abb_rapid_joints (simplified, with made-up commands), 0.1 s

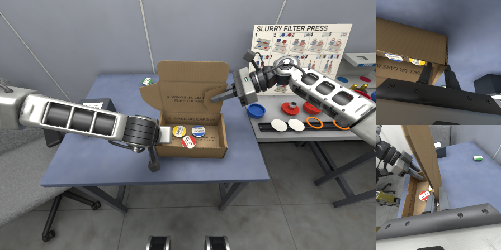R joints 53 40 -57 80 -63 62 -74, 510 -88 162, 4 87 -50, 100 -1 6, 7. L joints 78 34 -112 118 -146 73 -81, 422 101 60, 51 -1 -86, 3 100 0, 31. Torso joints 431. Base. Head 0 52. Camera 116 0 517, 62 0 -79, 0 -100 0
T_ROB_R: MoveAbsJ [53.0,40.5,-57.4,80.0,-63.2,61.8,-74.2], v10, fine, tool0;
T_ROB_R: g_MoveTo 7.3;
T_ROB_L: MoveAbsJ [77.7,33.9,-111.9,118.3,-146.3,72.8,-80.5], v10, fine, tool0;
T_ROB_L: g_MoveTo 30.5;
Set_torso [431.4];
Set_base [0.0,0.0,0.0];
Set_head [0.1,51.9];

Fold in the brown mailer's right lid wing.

T_ROB_R: MoveAbsJ [52.7,40.6,-57.5,80.2,-63.4,61.2,-73.9], v20, fine, tool0;
T_ROB_R: g_MoveTo 5.2;
T_ROB_L: MoveAbsJ [80.9,35.5,-110.1,123.9,-143.0,76.5,-80.4], v300, fine, tool0;
Set_base [-0.2,0.0,0.0];
Set_head [-0.1,51.7];
